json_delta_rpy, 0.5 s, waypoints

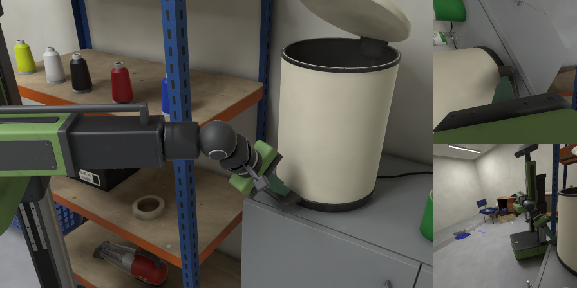R 99 809 854, -27 64 -72, 28 -66 -70, 0. Camera 788 528 1369, -87 16 -47, 19 98 -2

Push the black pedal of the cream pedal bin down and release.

{"arm": {"position": {"x": -0.2, "y": -1.2, "z": 10.8}, "rotation": {"roll": 2.8, "pitch": 1.2, "yaw": 0.0}}}
